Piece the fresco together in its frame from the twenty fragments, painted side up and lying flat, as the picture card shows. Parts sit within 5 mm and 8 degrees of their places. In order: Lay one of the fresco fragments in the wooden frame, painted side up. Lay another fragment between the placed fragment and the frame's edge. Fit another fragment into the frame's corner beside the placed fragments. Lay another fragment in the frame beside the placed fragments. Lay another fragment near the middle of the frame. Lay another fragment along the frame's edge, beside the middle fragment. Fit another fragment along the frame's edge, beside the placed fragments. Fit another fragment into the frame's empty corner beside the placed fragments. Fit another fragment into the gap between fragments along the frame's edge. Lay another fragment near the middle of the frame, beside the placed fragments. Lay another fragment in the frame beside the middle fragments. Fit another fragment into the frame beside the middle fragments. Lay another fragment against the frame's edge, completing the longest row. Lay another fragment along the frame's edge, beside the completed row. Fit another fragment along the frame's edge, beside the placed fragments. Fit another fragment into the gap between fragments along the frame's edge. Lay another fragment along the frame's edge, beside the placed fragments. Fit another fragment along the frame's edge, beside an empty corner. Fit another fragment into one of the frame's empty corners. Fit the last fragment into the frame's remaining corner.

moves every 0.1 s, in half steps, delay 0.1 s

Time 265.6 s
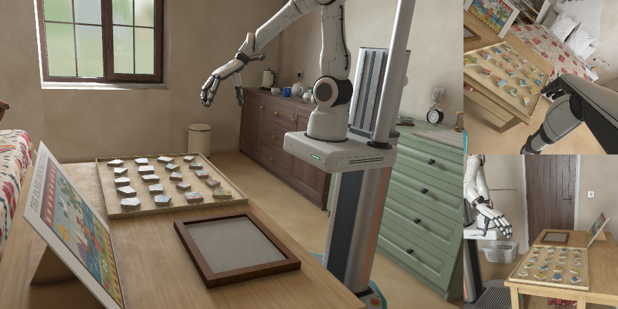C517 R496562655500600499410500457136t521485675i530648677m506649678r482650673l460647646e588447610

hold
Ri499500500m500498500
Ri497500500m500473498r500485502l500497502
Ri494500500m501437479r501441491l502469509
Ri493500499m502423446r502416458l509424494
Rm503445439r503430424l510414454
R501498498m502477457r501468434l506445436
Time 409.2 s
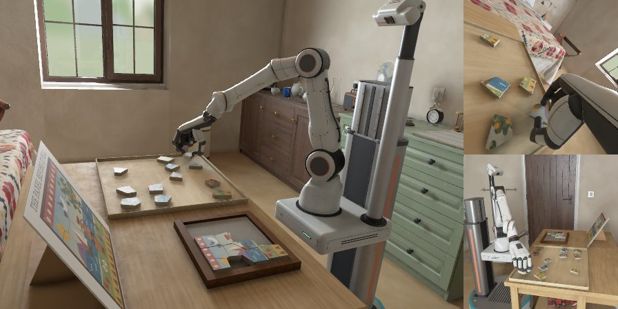C517 R460620638498600501407497537018t524539655i525592657m509563597r486558586l469557578e573510580

Rt500509497i501492497m500500498r500501498l501501498
hold
Rt501511497i502490496m500501497r500501497l501500498
hold
R501496496t501512496i502489495m500501497r499501497l500501498
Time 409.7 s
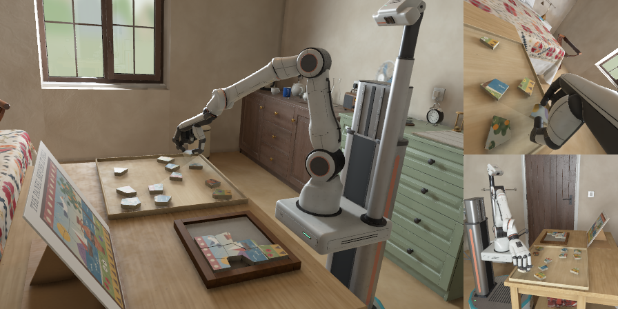C517 R460618638498600501407497537018t524539655i525592657m509563593r486559583l470558575e574509579

R504492489
R508488475499502502500
R516486442499508502500t501512495i502488495m500500498r500501498l500500499
R526484412500512500500
R528488398500512500500
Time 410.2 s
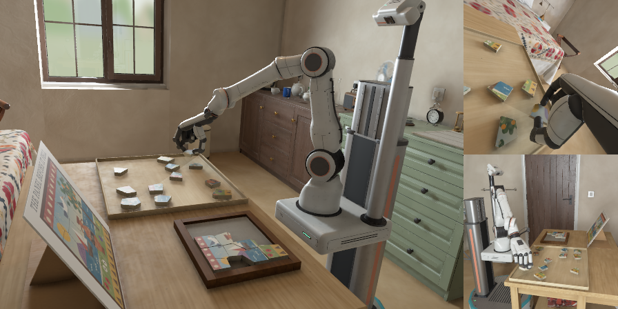C517 R462616632497600501408497540018t524539655i525592657m509564591r485560581l469559574e578508576

R529494394500512500500
R529498394498512499500
R530498392498512499500
R531500388498514499500
R531502380498514499500
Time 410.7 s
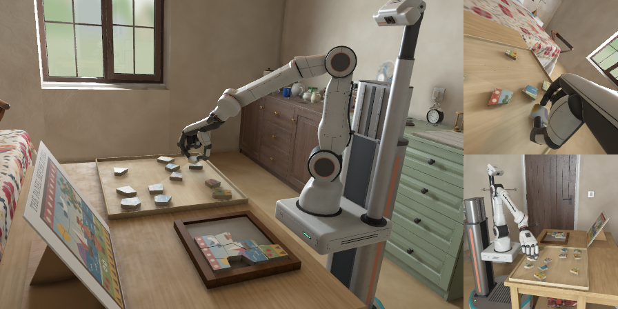C517 R470614600496600502414495551018t524539655i525592657m509564589r486561580l469559573e598507566

R532502376496514499500
R533502374496514499500
R533502374496514499500
R532500372496514499500
R532502372495514496500
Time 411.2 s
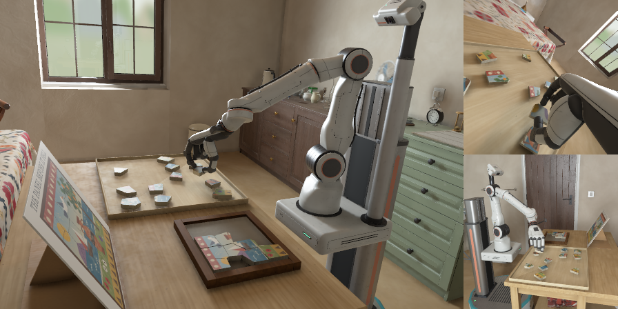C517 R480614566494600502423494563018t524539655i525592657m509564589r486561580l469559573e604507570

R534502372495514496500
R533502374495514496500
R533500374495514496500
R531502374495514496500
R531502374495514496500
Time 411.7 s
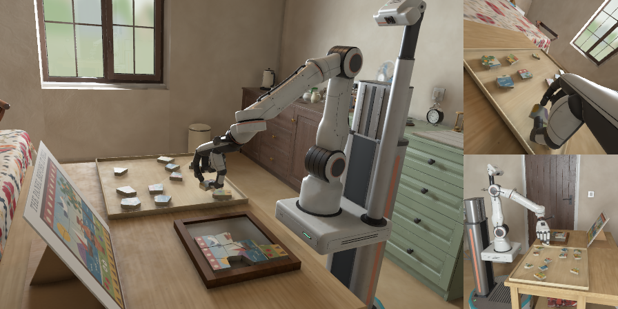C517 R488614535493600502432494573018t524539655i525592657m509564589r486561580l469559573e595507569

R531500374495514496500
R533500374497514497500
R533500374497514497500
R534500372494514498500
R534500372494514498500
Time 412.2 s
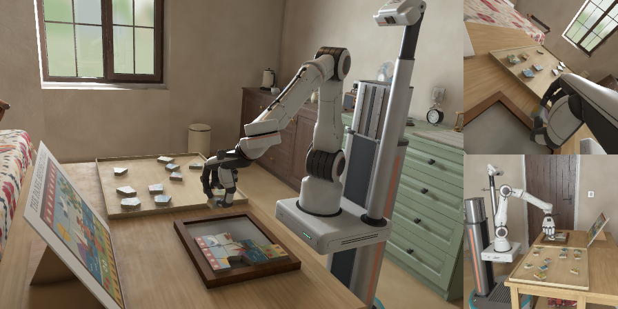C517 R497614501493600502443494582018t524539655i525592657m509564589r486561580l469559573e581509552

R532500376495514496500
R531500374495514496500
R534500372496514499500
R532504376496514499500
R531508382496514499500
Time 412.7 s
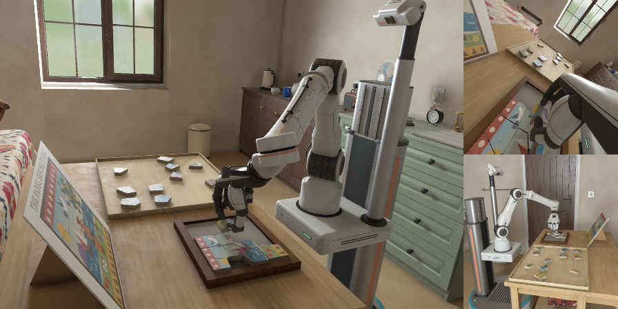C517 R507614466492600501456495590018t524539655i525592657m509564589r486561580l469559573e573518527

R526512397494512498500
R523512419494508498500
R515508446496506501500
R510504469
R504502487496500499500
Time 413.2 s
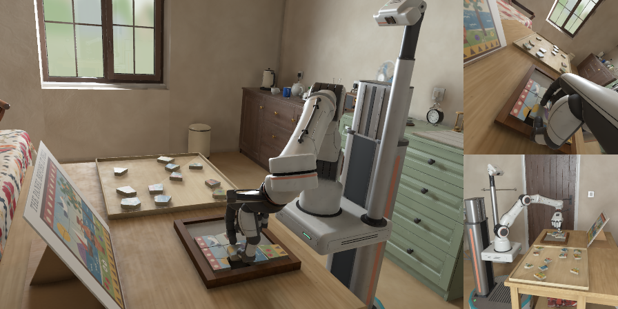C517 R514617441492600501466496594018t524539655i525592657m509564589r486561580l469559573e570534507

hold
hold
hold
hold
hold
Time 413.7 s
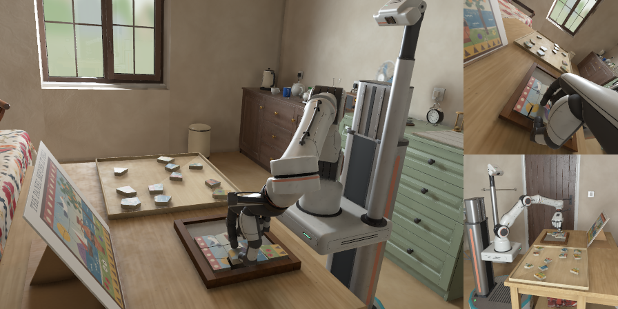C517 R514617440493600500466498594018t524539655i525592657m509564589r486561580l469559573e570534507

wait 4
R501496504
hold
hold
hold
R501500504
R500502506500502500500
R500506506
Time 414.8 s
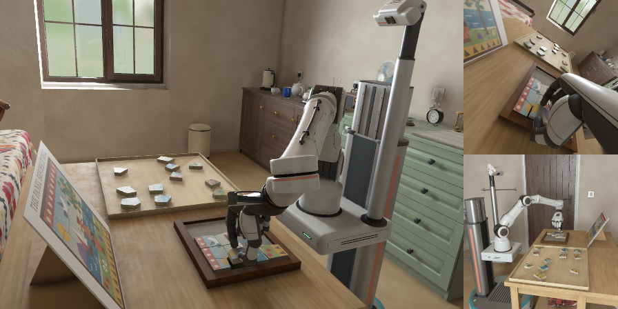C517 R514617440493600500466498594018t524539655i525592657m509564589r486561580l469559573e570534507

R501508504
R501508503
R499506504
R498506506
R496506505
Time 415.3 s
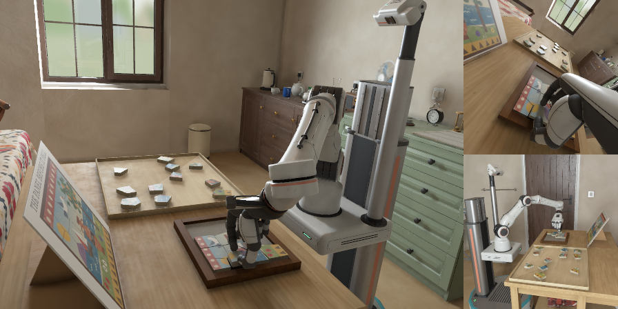C517 R514620441493600500467498594018t524539655i525592657m509564589r486561580l469559573e570534507

R499506504502500501500t502513495i501489495l501501499
R499508502
R502506501506500502500
R503502499510500503500
R503502497510500503500
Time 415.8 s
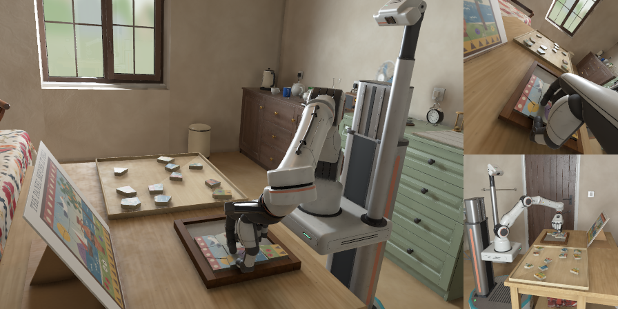C517 R513622441492600502467495594018t525539655i524592657m509564589r486561579l469560572e569536505

R503502499510500503500
hold
hold
hold
Rt500506498i501494498
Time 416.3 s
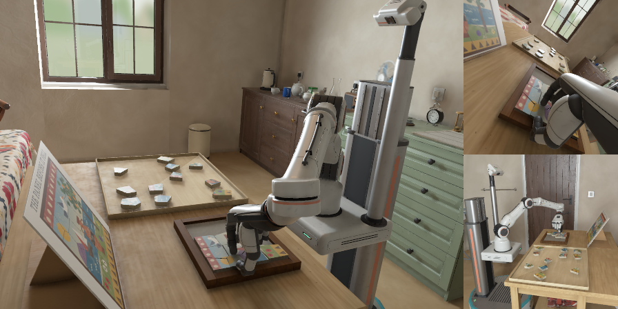C517 R514623441490599509467489594018t525539655i524592657m509564589r486561579l469560572e569540502

R501498503t500501500i500499500
R501496503t500499500i500501500
R501494503t500498500i500502500
R501488503t500497500i500503500
R499482504t499494500i499507500m500499506r500498505l501498504
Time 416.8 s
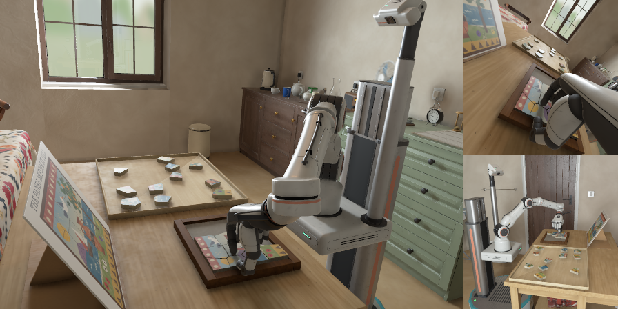C517 R514622441490599509467488594020t525538655i524594657m509564589r486561579l469560572e569539502

R495478511502496501500t499496499i499505499m500498510l500498504
R488476526502490501500t499498499m500498511r500496506l501497508
R473482552501476498500m500500508r500499507l500499505
R460490580501466496500m500500506l500500504
R454494599502460494500r500500506l500500502
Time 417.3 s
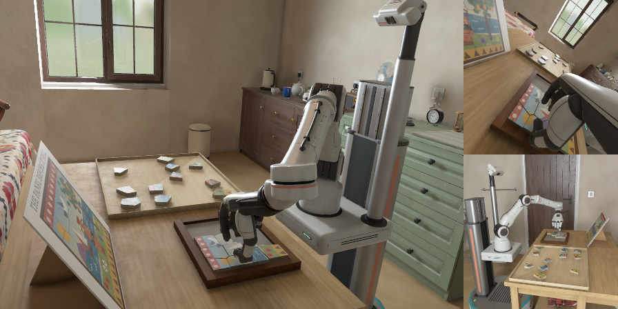C517 R509617448490599508455488588026t524533654i523599656m509562602r486557588l469557580e570532508

R454496607502456494500r500500503l501500502
R454496613501452496500r500500503l501500502
R456498620501448496500r500500502l501500502
R461496626503448497500l500499502
R464498629503448497500
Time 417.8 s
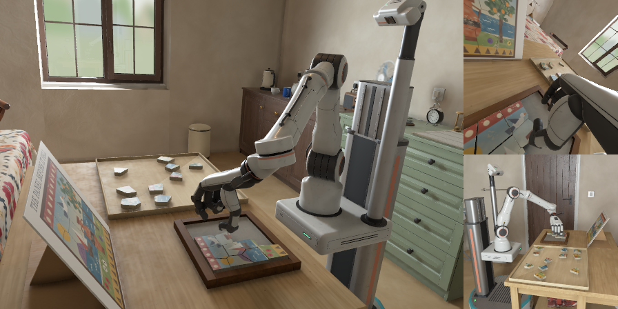C517 R496617478493600505420491559026t524533654i523599656m509562605r486557593l470557583e576513538

R470498631503448497500l500499501
R476498631501448498500
R480498624501450498500
R487498609500456500500l501500500
R492500600502460501500
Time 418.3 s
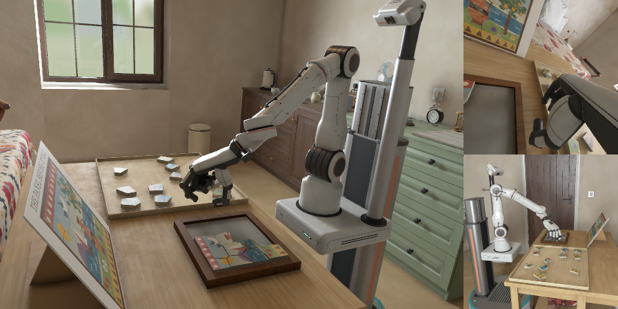C517 R488617511496600502401495514026t524533654i523599656m509562605r486557594l469556584e594507568

R494498580502470501500
R497498558500480500500
R499498544500484500500
R498498539502486501500
R498498539502486501500
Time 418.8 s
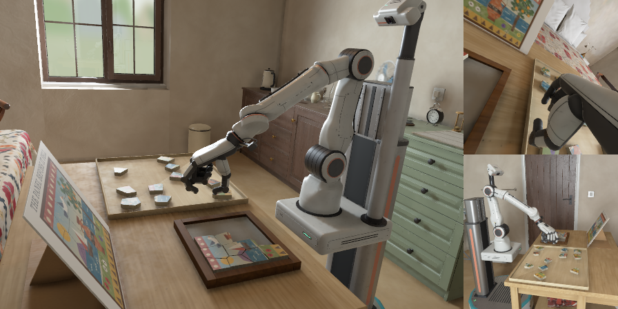C517 R487617529496600501401496489026t524533654i523599656m509562605r486557594l470556584e607508573

R500500542500484500500
R500498542500484500500
R500498540500486500500
R500500540501486498500
R501502538501484498500
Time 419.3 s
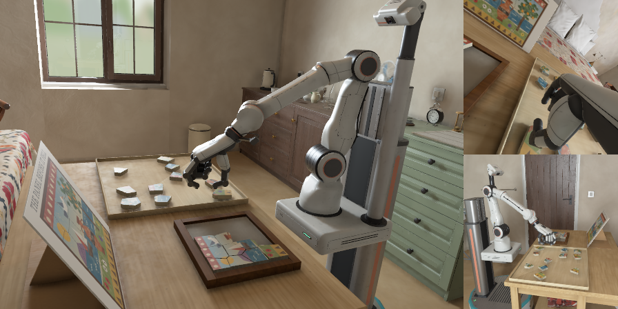C517 R486617539496600500403496475026t524533654i523599656m509562605r486557594l470556584e612509571

R501500538500484500500
R503500539500484500500
R503500539501484498500
R502502540501484498500
R503504551501480498500
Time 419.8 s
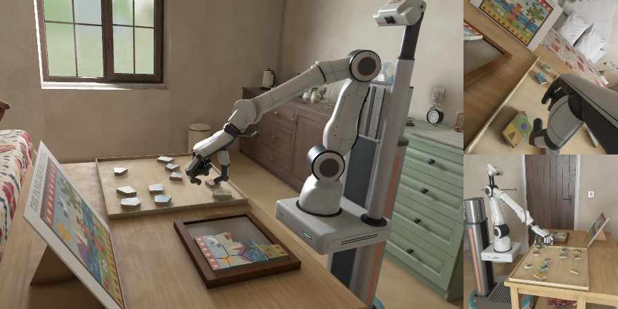C517 R487617550496600499408497460026t524533654i523599656m509562605r486557594l470556584e611508567

R506508561501476498500
R507510565500474500500
R508510563500474500500
R509512564501476498500
R507512550501480496500
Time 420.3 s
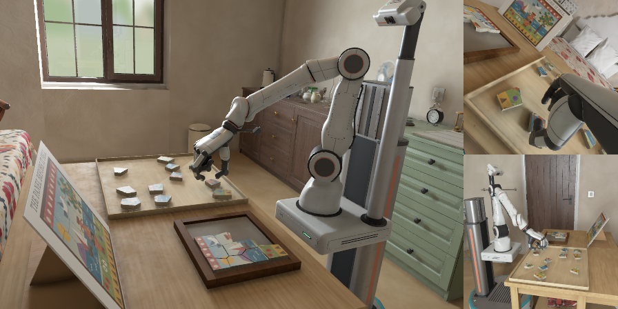C517 R488619566496600498420495441026t524533654i523599656m509562605r486557594l470556584e603507564

R505508531501488496500
R504504514
hold
R500500500
hold
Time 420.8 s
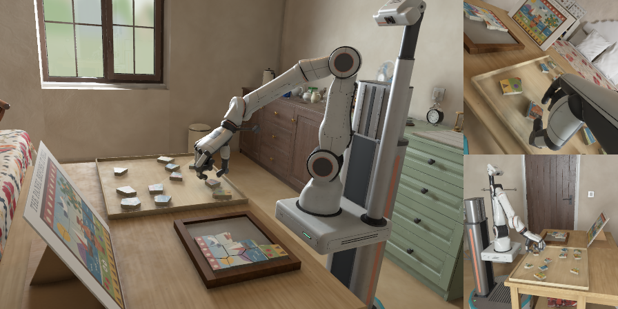C517 R489621572497600498424496435026t524533654i523599656m509562605r486557594l470556584e597507565

hold
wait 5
R501500498
hold
hold
R500500500
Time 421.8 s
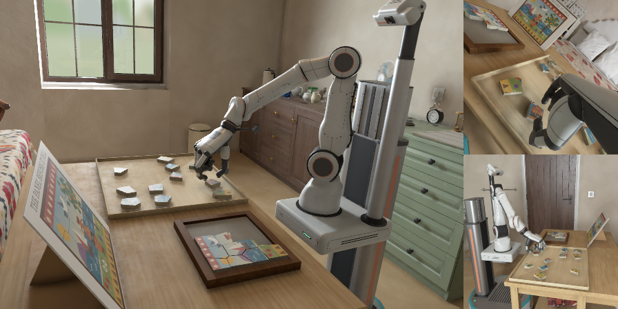C517 R489621572498600498424497435026t524533654i523599656m509562605r486557594l470556584e597507565

hold
R500500500500498500500
R500502500
R499506502
R499512502
R500514500
R500512500
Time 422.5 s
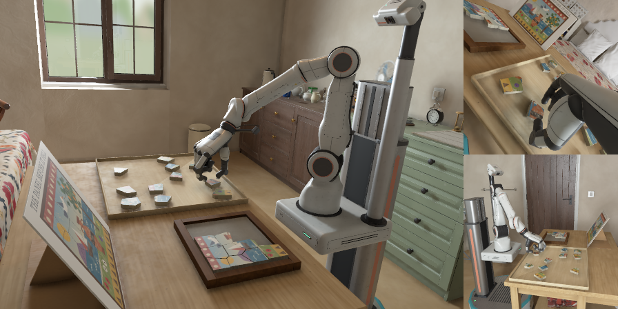C517 R489622572498600498425497434026t524533654i523599656m509562605r486557594l470556584e595507566

R500508500
hold
hold
R502500501
hold
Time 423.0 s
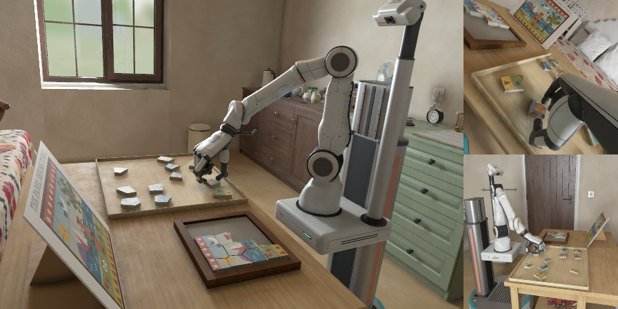C517 R489624572498600498425497434026t524533654i523599656m509562605r486557594l470556584e594507566

Rt500504500i500497500
R500500500t500506500i500495500
Rt500506500
Ri500495500
R500500500t500500499i500498499
Rt500501499i501496498m500500498r500500497l500500498
Rt501503499i501495498m500500496r500500496l500501497
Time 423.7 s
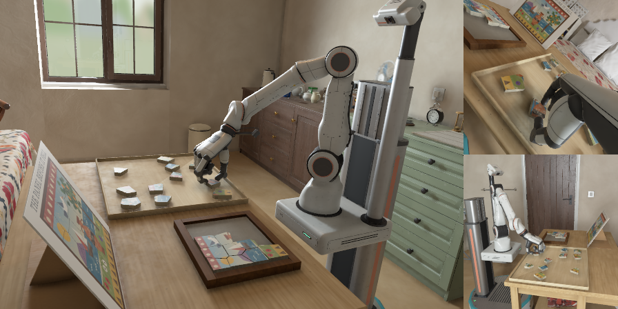C517 R489625572498600498425497434019t524538655i524595657m509562605r486557594l470556584e594507566

R500498500i501496499m500500496r500500496l500500497
R500494500t500504499m500500496r500501497l500501497
R502486501r500501497
R500480500t500505499i500496499
R500474500m500500498r500501498l501500499
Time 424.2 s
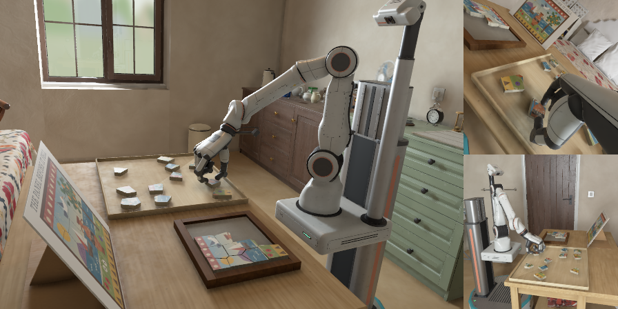C517 R489623572498600498425497434018t524538654i525594656m509562599r486558589l469557580e595507566

R500474500t501506498i501494498r499501498l501500498
R500478500t501507498m500501497r499501498
R500486500
R500492500t500508497i501492497m500501497r500501498l500501498
hold
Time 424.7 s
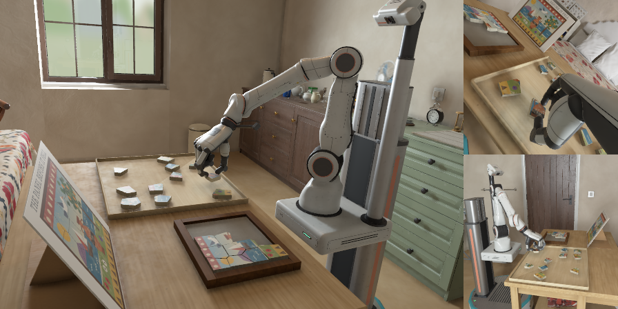C517 R489618572497600498425497434018t524538655i524594657m509563596r486559586l470557578e598507565

Rt501509497i502491497m500500497r500501497l500501498
hold
R501498498t501510497i502489496m500500498r500501497l501500498
R499494489t501511496m500501498l501501498
R496488474500502500500
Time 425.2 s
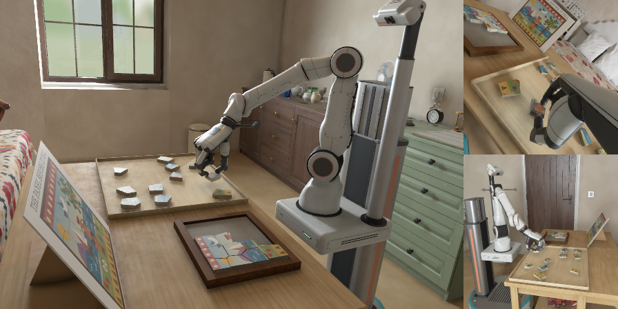C517 R489617572498600498425497434018t524539655i525594657m509563592r486560582l469558575e598507565

R490484438500506500500t501512496i502488495m500501498r499501498l500501498
R488482404500510500500
R491486382501514503500
R495492375501514503500
R502496379499512502500
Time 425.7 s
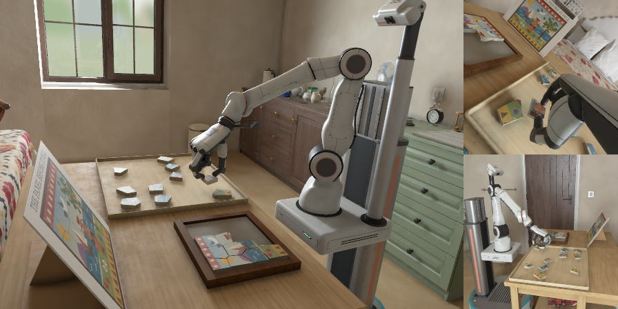C517 R486614553498600499420498440019t524539655i524593657m509564590r485561580l469560572e605507565

R507498389497512503500
R512498401497512503500
R515498412497510503500
R517496417497508503500
R520498422499508502500
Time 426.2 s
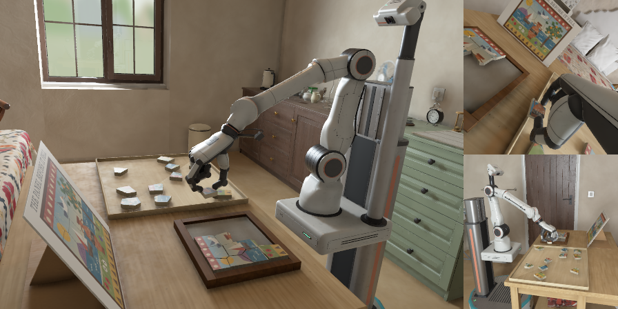C517 R489614522498600500413498450019t524539655i524593657m509564590r485561580l469560572e607508572

R524498424499508502500
R526498422497508501500
R530498424497508501500
R535500421498510499500
R541500416498510499500
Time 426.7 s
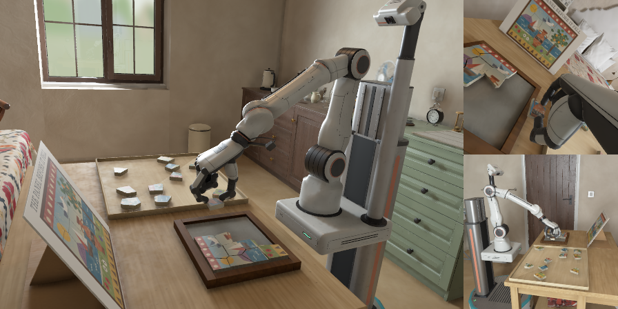C517 R497614501497600501410498457019t524539655i524593657m509564590r485561580l469560572e602507574

R546502412498510499500
R556508407498512499500
R556510415498512499500
R549510431500508500500
R533508454498506499500
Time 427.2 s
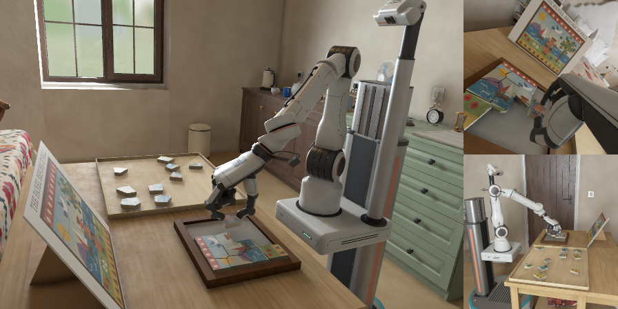C517 R511615477496600502405497467019t524539655i524593657m509564590r485561580l469560572e594507569

R520506477
R509502492499500497500
hold
hold
hold
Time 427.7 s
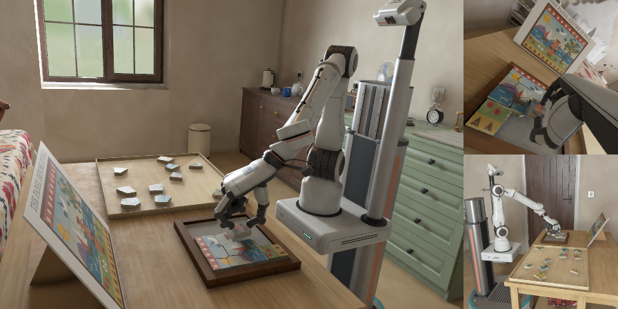C517 R515617472496600502405497469019t524539655i524593657m509564590r485561580l469560572e593507567

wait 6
R499498502
hold
hold
R499500504
R499502504
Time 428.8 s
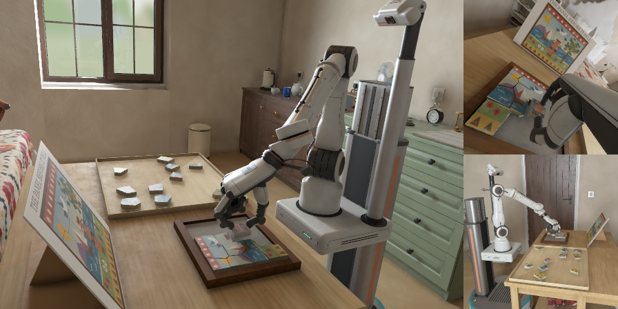C517 R515617472497600502405497469019t524539655i524593657m509564590r485561580l469560572e593507567

R499504502
R499508502
R499512502
R500512500
R501512498
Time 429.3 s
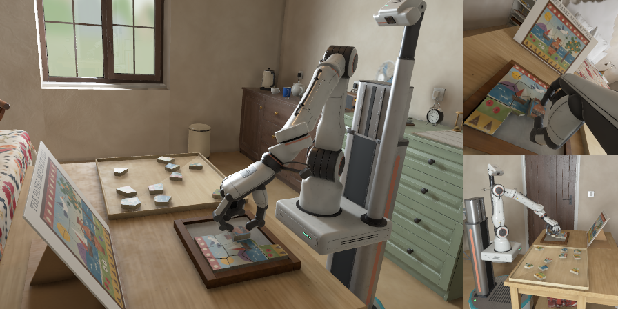C517 R514619472497600502405498469019t524539655i524593657m509564590r485561580l469560572e592507566

R503510497499500502500
R503506499498500506500
R502504501497500510500
R499502502496500511500
R500500500496500511500
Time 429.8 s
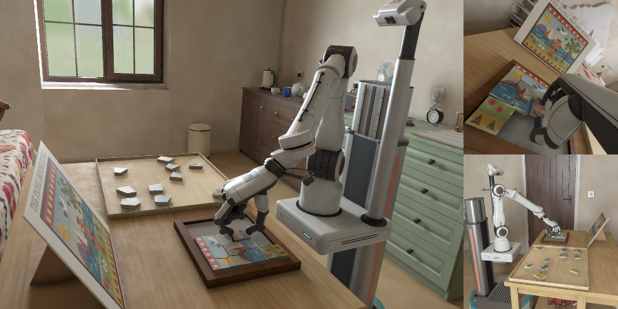C517 R514622471491600500405491469019t524539655i524593657m509564590r485561580l469560572e592507565

hold
R499500502
R499500502
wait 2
Rt501506498i501494498
R499498502t500499500i500499500
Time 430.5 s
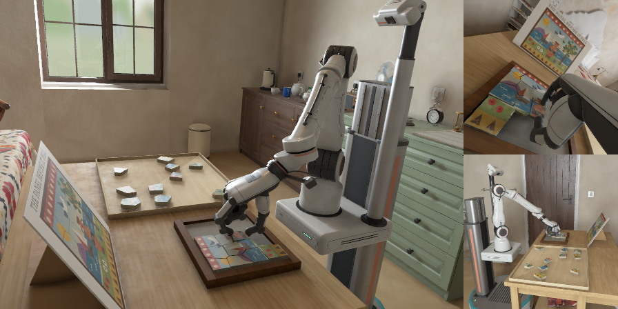C517 R514622471488599500405488469019t524539655i524593657m509564590r485561580l469560572e592507565

R499496502i500501500
R500494500t500498500i500502500
R500486500t500497500i500503500
R501478503t500498500i500503500m500498507r500499502l501497504
R501464503m500499508r500497509l500498504
